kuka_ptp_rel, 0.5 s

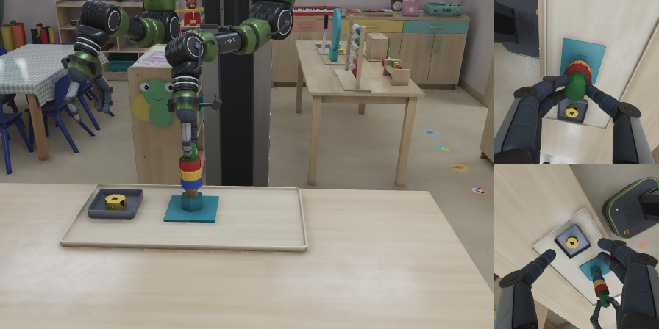R joints 14 -2 112 -11 -71 -164, 493 -340 253, 0 0 -100, -87 49 1, 63, tips 0 -41 146, 12 39 147, -12 39 146. L joints -37 22 69 -25 -65 -134, 551 -84 181, -8 0 -100, 99 8 -8, 20, tips 0 19 144, 12 -19 146, -12 -18 146. Torso joints 812. Base. Camera 1701 101 671, -91 -3 -42, -4 100 1

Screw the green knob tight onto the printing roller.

R: GRIP(62.9)
L: PTP_REL {A1 -0.10, A2 -0.08, A3 0.08, A4 -0.32, A5 0.18, A6 0.16}
L: GRIP(6.1)
L: SET_thumb({thumb_x 0.0, thumb_y 20.3, thumb_z 12.3})
L: SET_index({index_x 0.0, index_y -17.3, index_z 8.8})
L: SET_middle({middle_x 0.0, middle_y -16.3, middle_z 8.8})
